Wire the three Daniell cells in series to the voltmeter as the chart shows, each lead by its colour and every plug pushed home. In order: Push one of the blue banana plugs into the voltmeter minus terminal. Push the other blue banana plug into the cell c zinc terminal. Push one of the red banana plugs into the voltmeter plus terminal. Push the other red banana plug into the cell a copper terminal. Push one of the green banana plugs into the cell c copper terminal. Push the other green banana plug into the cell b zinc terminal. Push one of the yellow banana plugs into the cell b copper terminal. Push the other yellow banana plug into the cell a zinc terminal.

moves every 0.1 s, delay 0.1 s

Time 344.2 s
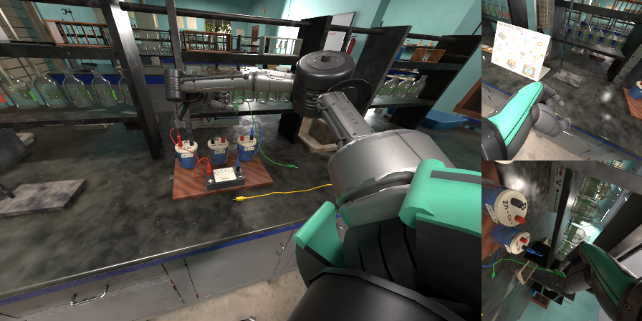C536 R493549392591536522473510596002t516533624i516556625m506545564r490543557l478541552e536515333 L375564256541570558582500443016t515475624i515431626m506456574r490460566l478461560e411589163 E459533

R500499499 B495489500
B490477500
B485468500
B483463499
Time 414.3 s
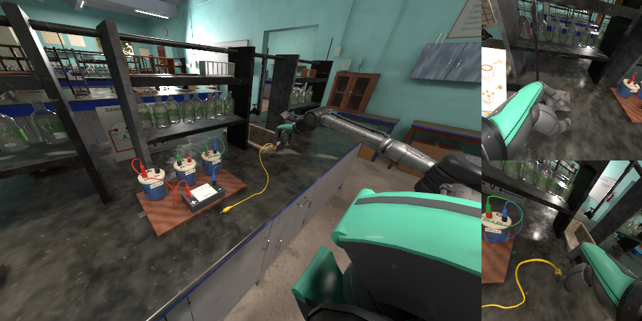C530 R537573405477597509477485596000t514536624i517557625m507545563r490543556l478542551e598540305 L374566249538571559584500446016t515475624i515431625m506457574r490460566l479461559e413582149 E457527

R445498492496504512500i500493498m500500501r500500501
R444498492496504511500r500500501
R444499491496504511500m500499501l501499501
R444499491496504511500t501507497
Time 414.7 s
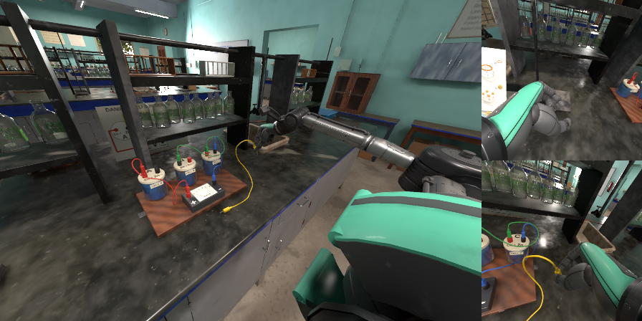C530 R514572402462592505486488598001t516536625i516558626m507545564r490543557l478542551e594539311 L374566249538571559584500446016t515475624i515431625m506457574r490460566l479461559e413582149 E457527

R445499492496504511500
R445498492496504511500
R445499492497504512500
R445499492497504512500t500507498
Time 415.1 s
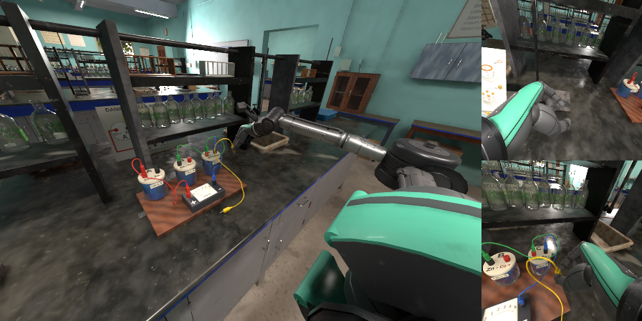C530 R491572398449586503493492599001t516535624i516558626m507544564r490543557l478541552e587539318 L374566249538571559584500446016t515475624i515431625m506457574r490460566l479461559e413582149 E457527

R447500493496504511500
R450500496496504510500e474497518
R456502502497504509500e473498516
R463503507498503508500t501509498i501491497
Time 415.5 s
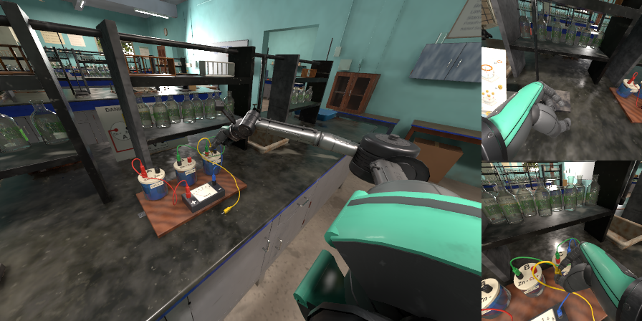C530 R470572396437577502499497600001t515535624i516558626m507544564r490543557l478541552e576539326 L374566249538571559584500446016t515475624i515431625m506457574r490460566l479461559e413582149 E457527

R472507513498502507500t501510497i502489496
R479506516499502505500t501512497i502488496m500501499r500500499l500500499
R486506515499502504500t501513496i502486495
R491504511t502515495i503485495
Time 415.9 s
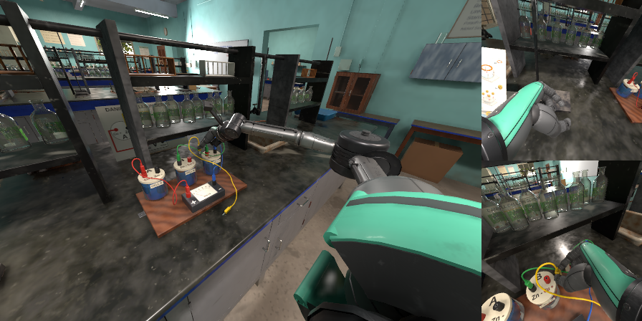C530 R458574401431572502503500600001t515536624i516558625m507545563r490543557l478541551e566539331 L374566249538571559584500446016t515475624i515431625m506457574r490460566l479461559e413582148 E457527

R496502506i503485494l500501500
Rt502510497i502490497
Rt501507498i500493497
Rl501500500
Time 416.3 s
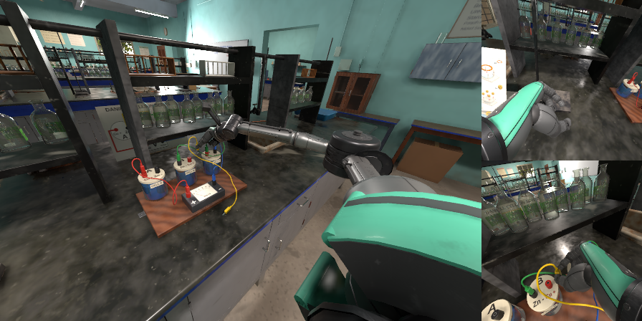C530 R457575404429571502503500600001t515536624i517558626m507545563r490543556l478542551e563540333 L374566249538571559584500446016t515475624i515431625m506457574r490460566l479461559e413582149 E457527

Rm500499501r500500501l501499501
hold
hold
R495501498
R488502497
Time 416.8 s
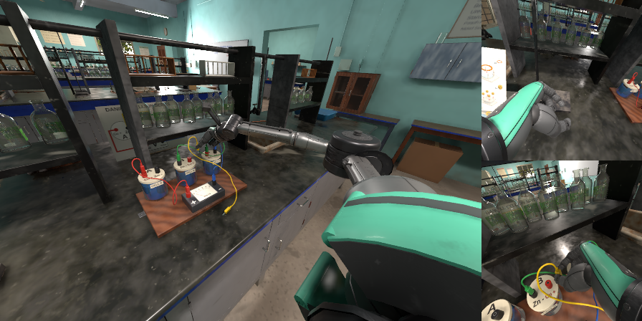C530 R457575404429571503503500600001t515536624i516558625m507544564r490543557l478541552e563540333 L374566249538571559584500446016t515475624i515431625m506457574r490460566l479461559e413582148 E457527

R482503495
R480504495
R483505495
R488506497
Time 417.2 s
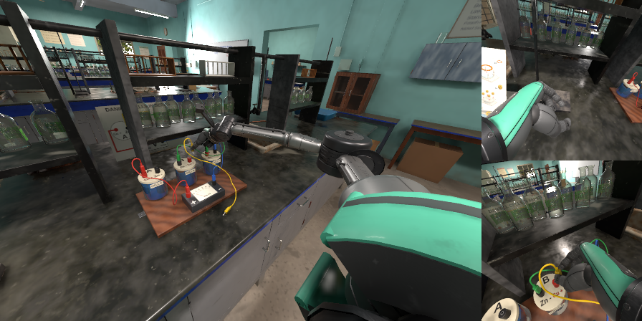C530 R451576402429571502503500600001t515536624i516558625m507544564r490543557l478541552e559541334 L374566249538571559584500446016t515475624i515431625m506457574r490460566l479461559e413582149 E457527

R494505498
hold
hold
hold
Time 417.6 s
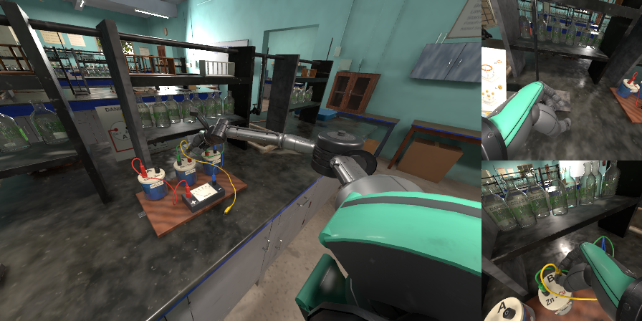C530 R447578401429571503503500600001t515536624i516558625m507544564r490543557l478541552e556542335 L374566249538571559584500446016t515475624i515431625m506457574r490460566l479461559e413582148 E457527

R500500500
R499501500
R499503500
R500504499
R501504500
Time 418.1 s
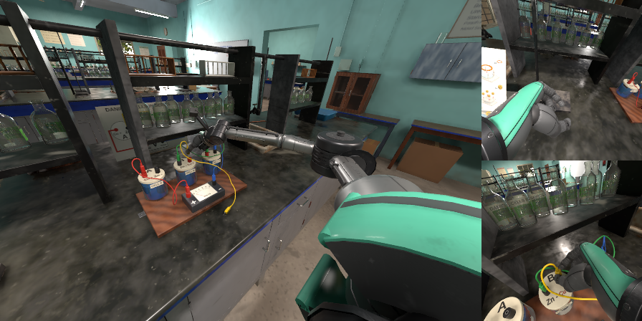C530 R447579401429571502503500600001t515536624i516558625m507544564r490543557l478541552e556542335 L374566249538571559584500446016t515475624i515431625m506457574r490460566l479461559e413582149 E457527

R500504500
R500503500
R500502500
hold
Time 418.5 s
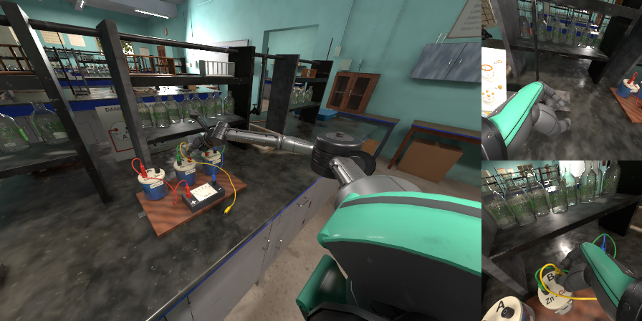C530 R447580401429571503503500600001t515536624i516558625m507544564r490543557l478541552e556542335 L374566249538571559584500446016t515475624i515431625m506457574r490460566l479461559e413582149 E457527

hold
Ri501492498
R500501500t501513496i502487496
R500502500t502519493i503481493
